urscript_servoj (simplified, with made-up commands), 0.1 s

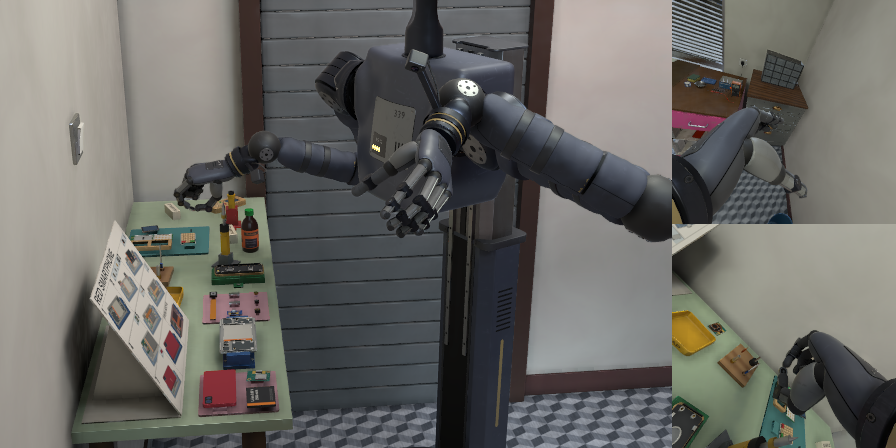R joints -40 15 45 136 26 -49 0, 311 -501 154, 28 -32 -91, 89 -27 37, 3, tips 18 33 106, 18 59 108, 6 43 69, -10 41 61, -21 40 55. L joints -26 80 56 143 47 -91 130, 445 410 465, 81 -19 -56, -25 -97 -2, 96, tips 15 12 123, 21 -106 124, 4 -106 125, -13 -107 122, -28 -104 102. Torso joints 701. Base. Camera 1118 1365 872, -51 -79 -35, -84 54 0
right: servoj([-0.7025, 0.2570, 0.7812, 2.3789, 0.4491, -0.8629, 0.0083])
right: rq_move(247)
right: set_thumb([0.018, 0.033, 0.106])
right: set_index([0.018, 0.059, 0.108])
right: set_middle([0.006, 0.043, 0.069])
right: set_ring([-0.010, 0.041, 0.061])
right: set_little([-0.021, 0.040, 0.055])
left: servoj([-0.4523, 1.3996, 0.9783, 2.5013, 0.8180, -1.5967, 2.2745])
left: rq_move(0)
left: set_thumb([0.015, 0.012, 0.123])
left: set_index([0.021, -0.106, 0.124])
left: set_middle([0.004, -0.106, 0.125])
left: set_ring([-0.013, -0.107, 0.122])
left: set_little([-0.028, -0.104, 0.102])
set_torso([0.701])
set_base([0.000, 0.000, 0.0000])

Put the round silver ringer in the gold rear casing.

right: servoj([-0.7708, 0.2066, 0.7247, 2.4435, 0.4458, -0.8992, 0.0443])
right: rq_move(254)
right: set_thumb([0.018, 0.035, 0.105])
right: set_index([0.018, 0.057, 0.107])
right: set_middle([0.006, 0.043, 0.070])
left: servoj([-0.4502, 1.4022, 0.9806, 2.5008, 0.8223, -1.5987, 2.2745])
set_torso([0.700])
